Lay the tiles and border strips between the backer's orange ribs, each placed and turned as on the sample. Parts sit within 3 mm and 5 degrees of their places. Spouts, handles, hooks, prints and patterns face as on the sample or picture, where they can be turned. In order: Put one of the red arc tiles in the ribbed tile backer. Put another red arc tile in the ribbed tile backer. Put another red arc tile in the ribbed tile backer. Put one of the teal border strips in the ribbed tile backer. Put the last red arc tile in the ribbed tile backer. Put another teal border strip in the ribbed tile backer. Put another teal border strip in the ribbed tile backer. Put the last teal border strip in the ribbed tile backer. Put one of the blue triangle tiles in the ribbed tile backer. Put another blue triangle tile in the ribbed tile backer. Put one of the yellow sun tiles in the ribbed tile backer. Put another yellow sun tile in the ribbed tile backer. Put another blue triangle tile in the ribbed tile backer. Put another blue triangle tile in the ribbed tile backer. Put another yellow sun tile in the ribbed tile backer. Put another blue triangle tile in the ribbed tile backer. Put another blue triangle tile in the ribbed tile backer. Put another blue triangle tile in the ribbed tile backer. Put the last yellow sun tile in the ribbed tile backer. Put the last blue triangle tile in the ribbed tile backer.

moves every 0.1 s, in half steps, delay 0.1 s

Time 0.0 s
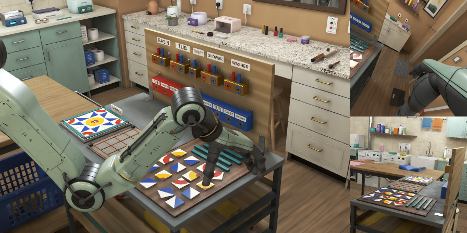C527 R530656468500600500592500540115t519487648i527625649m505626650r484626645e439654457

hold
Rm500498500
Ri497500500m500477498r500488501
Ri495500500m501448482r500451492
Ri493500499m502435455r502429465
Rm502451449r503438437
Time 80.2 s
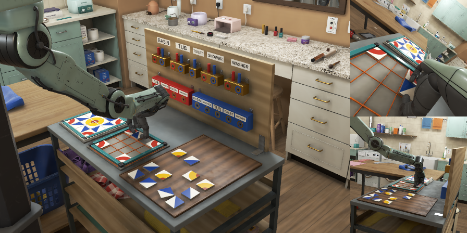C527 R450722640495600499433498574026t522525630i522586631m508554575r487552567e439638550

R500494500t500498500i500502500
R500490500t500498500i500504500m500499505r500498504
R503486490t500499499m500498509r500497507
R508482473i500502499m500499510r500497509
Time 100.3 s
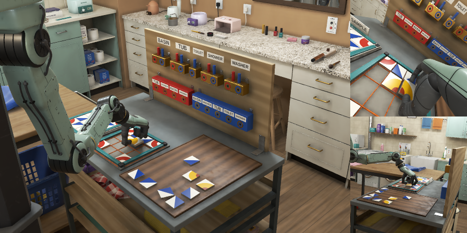C527 R449719622499600504574498567025t522526629i522586630m508554576r486551568e411665512

R500510500
R500518500
R500514500
R500506500
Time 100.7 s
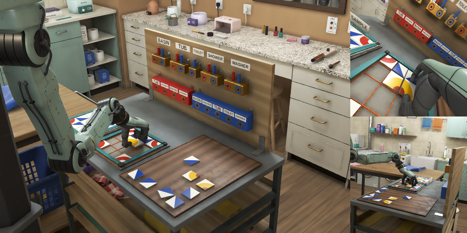C527 R449721622499600504574498567025t522526629i522586630m508554576r486551568e411665512

hold
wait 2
Rt500505499i501496499
Rt501500500i500499500
R500498500t500499500i500501500
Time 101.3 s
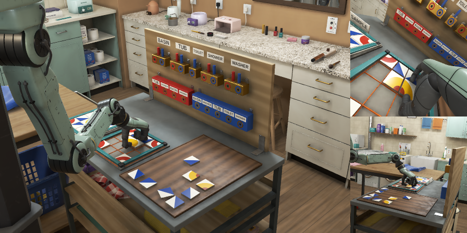C527 R449722622499600504574498567025t522526629i522586630m508554576r486551568e411665512

R500496500
R500492500t500498500i500502500
R502488499t499498500i499502500m500499505r500498505
R513482491m500498509r500499506
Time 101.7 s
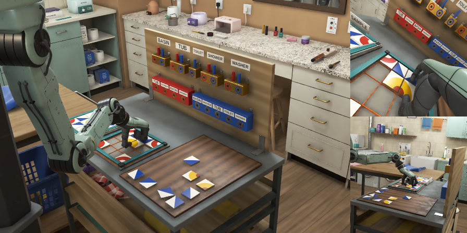C527 R449721622499600504574498567027t523525629i522587631m508554576r486551568e411665512

R531478481i500501500m500499510r500499506
R551478469500502500500m500500507r501499506
R567480460m500500505r501499505
R578488455499502498500r501499505
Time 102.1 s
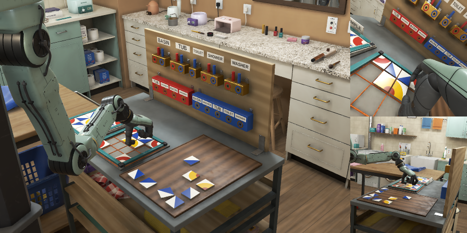C527 R456716618499600505574498567029t522523629i522589631m508552586r486550575e412666510

R583496451499504498500
R582500450499504498500
R582500450498502497500m500500501
R582500450496502498500
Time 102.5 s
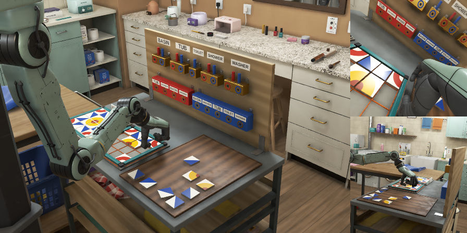C527 R473715608500600504576498565028t522523629i522589631m508552589r487549580e415667506

R583500451497504500500
R583500451499504498500
R581502452
R574512455498502497500
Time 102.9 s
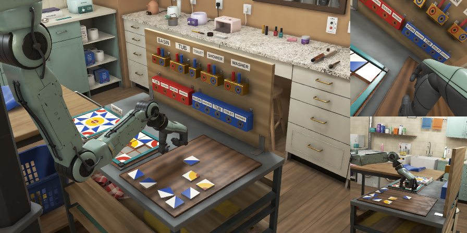C527 R492715596500600503577498564028t522523629i522589631m508552590r487549580e419666504

R561524462
R543528474499502498500
R527524483
R511520492
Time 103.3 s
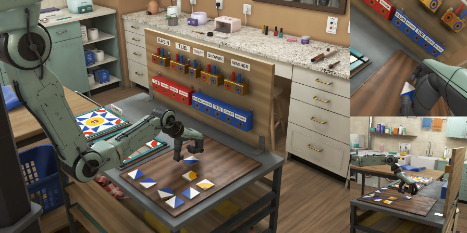C527 R506719588501600502578498563028t522523629i522589631m508552590r487549580e423666504

R503516498
R500510500
hold
hold
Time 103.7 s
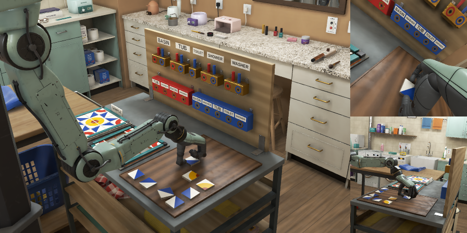C527 R507723587501600501578498563028t522523629i522589631m508552590r487549580e424666504

R500500500
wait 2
Rt500503500i500496500
R502500499t500504500i500495500
Ri500495500
Rt500503500i500498500
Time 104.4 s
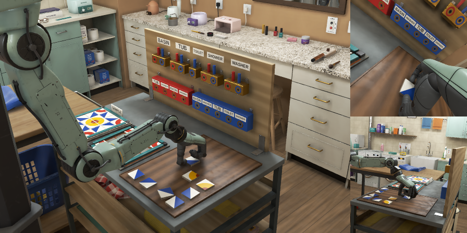C527 R507723587502600502578498563025t522525629i522586631m508552590r487549580e424666504

R500496500t500503499i500497499m500500499r500500499
R500492500t501506498i501494498m500500496r500500496
R500484500t501508497i502491497
R496478501m500500496r500500496
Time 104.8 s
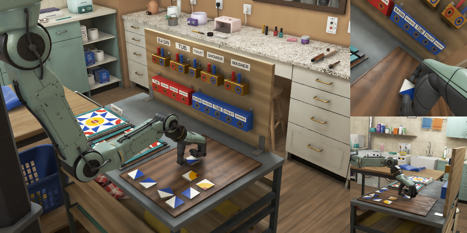C527 R507722587502600502578498563025t522525629i522586631m508552587r487549578e424666504

R483474507t500509497i501490496m500500496r500500497
R467472519m500500496r499500497
R443478530m500500496r499500497
R424484541500498500500m500500496r500501497
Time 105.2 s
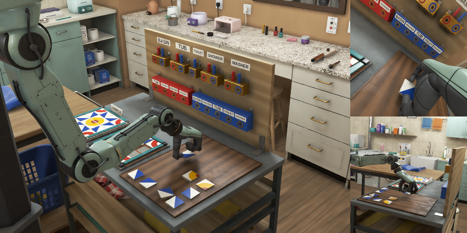C527 R502716590502600502578497563025t522525629i522586631m508552582r487549573e422666504

R413492547501498502500
R410498549501498502500m500500496r500501497
R407502549501496502500
R407500549m500501498r500501497
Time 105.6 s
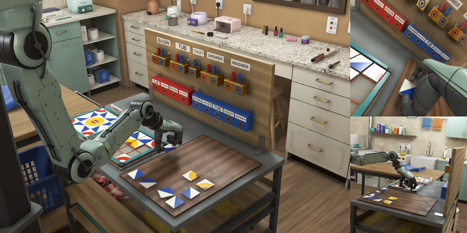C527 R483715600502600502577497564025t522525629i522586631m508552578r487550570e417667503

R408500550501498502500
R408500550502498503500
R406500551m500501499r500501499
R407500549501496502500
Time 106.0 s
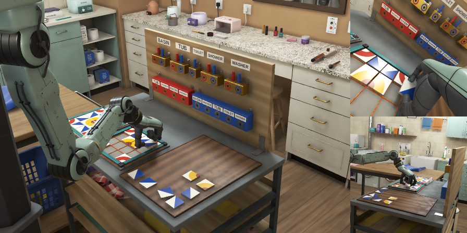C527 R462715611501600503576497565025t522525629i522586631m508553577r487551568e413667505

R407500549501496502500
R408498550
R408498550502498503500
R410500549
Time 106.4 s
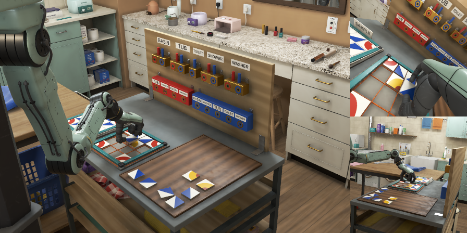C527 R442714622500600504575497566025t522525629i522586631m508554576r487552567e409666511

R418504543501498502500
R432506536
R451512525501498502500
R468516517
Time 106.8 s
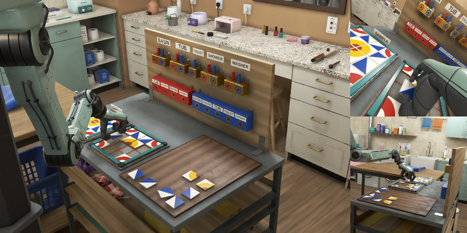C527 R425716631500600504574497567025t522525629i522586631m508554576r487552567e405664518

R486514508
R497508502
R500504500
R502502499
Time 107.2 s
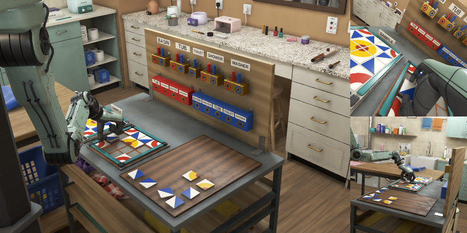C527 R422718633499600505574497567025t522525629i522586631m508554576r487552567e404663520

hold
hold
R500500500
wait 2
R500510500501498502500
R500518500502496503500
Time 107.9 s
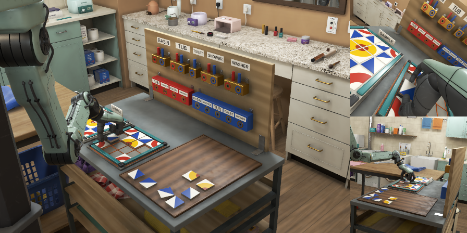C527 R422719633499600505574497567025t522525629i522586631m508554576r487552567e404663520

R500516500
R500506500
hold
hold
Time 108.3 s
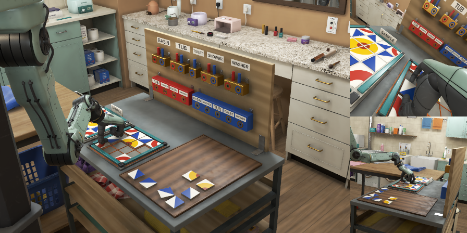C527 R422722633498600506573498568025t522525629i522586631m508554576r487552567e405663520

R500500500t500505499i501495498
Rt500499500i500499500
R500498500i500501500
hold
R500492500t500499500i500502500
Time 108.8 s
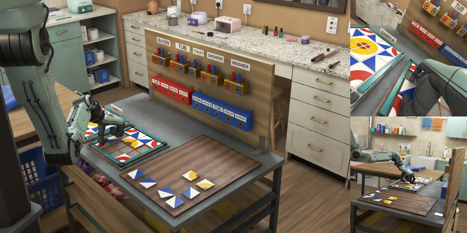C527 R422721633497600506573498568026t522525629i522586631m508554576r487552567e405663520

R502486499t500498500i500503500m500499506r500498505
R511482488m500499507r500499506
R524480471499500498500i500502499m500500507r500499506
R541478451t500500499m500500507r500499507
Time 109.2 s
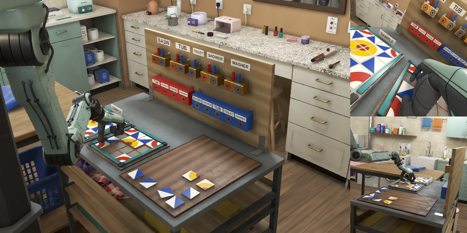C527 R423719632498600506573498568029t522523629i522589631m508553580r487550571e405664518

R555480436m500500506r500499506
R561488427m500499505r500499505
R565496422499500498500
R567500421m500500502r500499501
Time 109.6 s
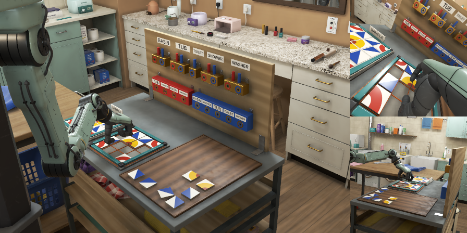C527 R434715619498600506573497568029t522523628i522590630m508553588r487549578e407667506

R565500422
R565500422497500500500
R567502421496500498500
R567502421
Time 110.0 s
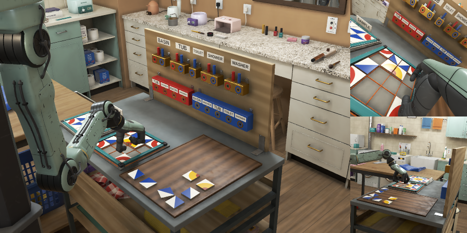C527 R449715601498600505573498569029t522523628i522590630m508553590r487548579e407669493

R565500422
R565500422
R565502422
R566500424498500497500
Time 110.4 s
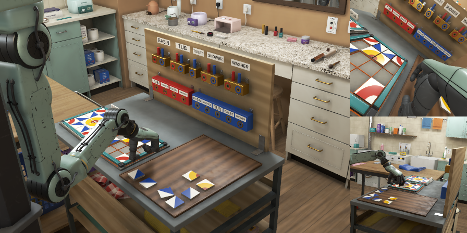C527 R463715584499600504572498569029t522523628i522590630m508553590r487548579e403669483

R565500422
R565500422
R567502421
R568500423498502497500
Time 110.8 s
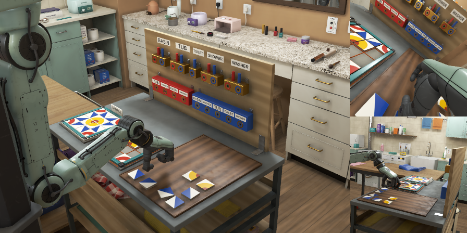C527 R478715567500600504572498569029t522523628i522590630m508553590r487548579e399669480

R566500424
R565500422496500498500
R563502423
R558514432
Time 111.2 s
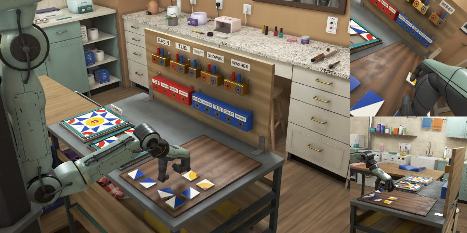C527 R492715549501600503572497569029t522523628i522590630m508553590r487548579e399669482

R548524444
R534526459
R522526472
R511522488
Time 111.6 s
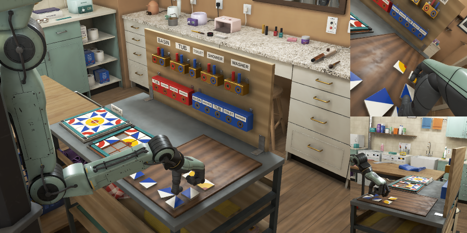C527 R503719537501600502572498569029t522523628i522590630m508553590r487548579e402669484

R503516498
R500508500
R500504500
hold
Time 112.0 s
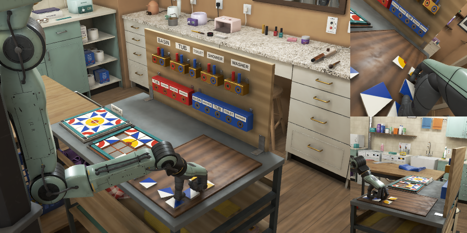C527 R504723535501600502572498569029t522523628i522590630m508553590r487548579e403669485

hold
hold
R498500501t500503500i500497500
R498500504t500505500i500495500
Rt500504500
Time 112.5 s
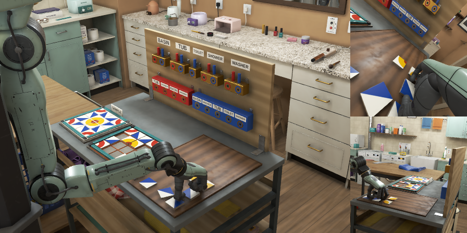C527 R504723535501600502572498569027t522524628i522588630m508553590r487548579e403669485

R500498500t500504500i501495500
R500496500t500501499i500498499m500500499
R500492500t500505498i501495498m500500497r500501497
R500484500t500508498i501492497m500499496r500500496
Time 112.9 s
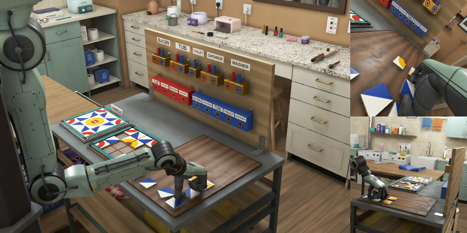C527 R504722535501600502572498569025t522525629i522586631m508553589r487548579e403669484

R498478501m500500496
R488474514t500509498i501491497m500500496r500500497
R475472530m500500496r500500497
R458478552t501509497m500500496r500500497
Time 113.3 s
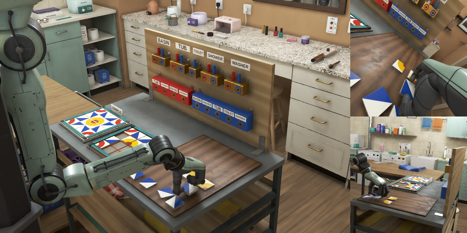C527 R502717537501600502573498569025t522526629i522586630m508553584r487549575e402669484

R442484570m500500496r500501497
R433492582501500502500m500500496r500501497
R432496584
R431500583504502502500m500500497r500501497
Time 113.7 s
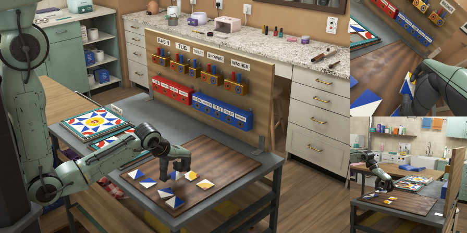C527 R490714553501600501573498569025t523526629i522586630m508553579r487550571e399669482

R430500584
R431500586502500503500m500501498r500501498
R431500586r500501498
R431500586502500503500
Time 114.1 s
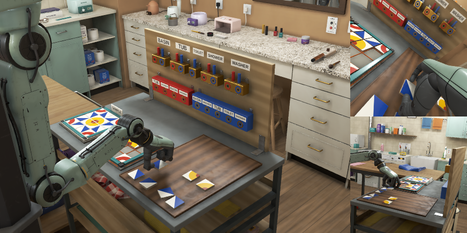C527 R475714572500600503573498568025t523526629i522586630m508553577r487551568e400669480

R431500586504500502500
R431500586
R431500583502500503500
R440502574
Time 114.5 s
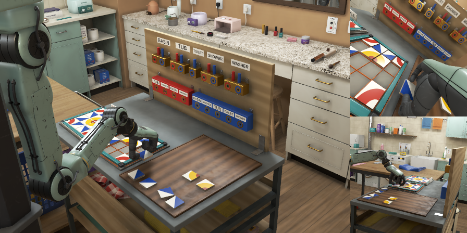C527 R459715591500600504574498568025t523526629i522586630m508554576r487551567e405669486

R449506563
R463512545
R476516529
R489514512
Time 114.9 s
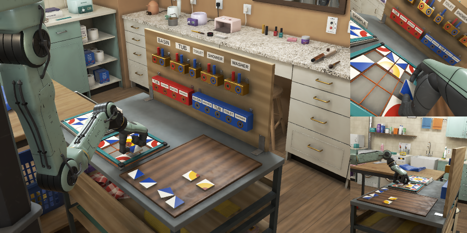C527 R449717603499600504574498567025t523526629i522586630m508554576r487551567e407669494

R497510502503500500500
R502504499
hold
hold
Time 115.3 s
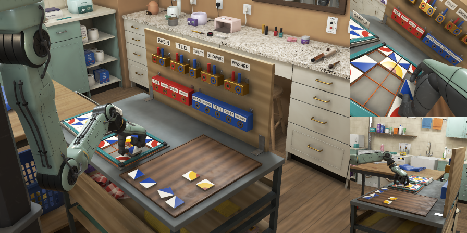C527 R448718604498600505574498567025t523526629i522586630m508554576r487551567e407669495

R500500500
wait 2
R498510501496500498500
R498518504493500497500
R498516504
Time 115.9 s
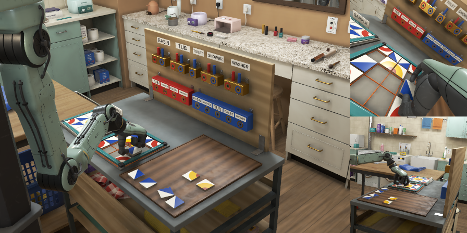C527 R448719604499600504574498567025t523526629i522586630m508554576r487551567e407669495

R498508501
hold
hold
hold
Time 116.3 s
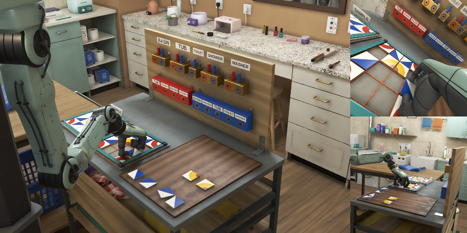C527 R448722604499600502574499567025t523526629i522586630m508554576r487551567e407669496

hold
Rt499507498i501493498
R500498500t500502499i500498499
Rt500499500i500501500
R500496500
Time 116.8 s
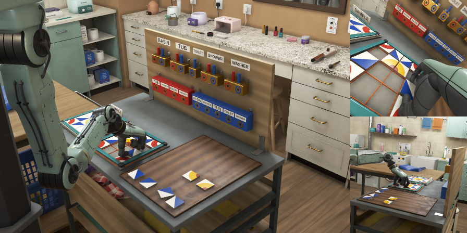C527 R448722604499600502574499567025t522526629i522587631m508554576r487551567e407669496

R500492500t500498500i500501500
R502488499t500498500i500502500m500499504r500499504
R513482491m500500507r500497507
R528478478m500500507r500497508
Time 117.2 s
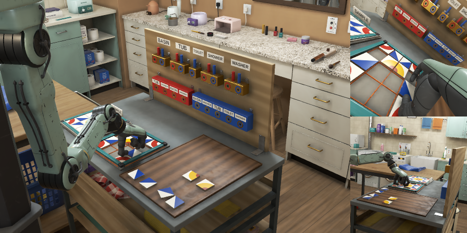C527 R448720604500600502574499567027t523524629i522588630m508553577r487551568e407669496

R548478461m500500507r500498507
R564480448499502498500m500499506r500500506
R571488440t499500500m500499505
R574496438
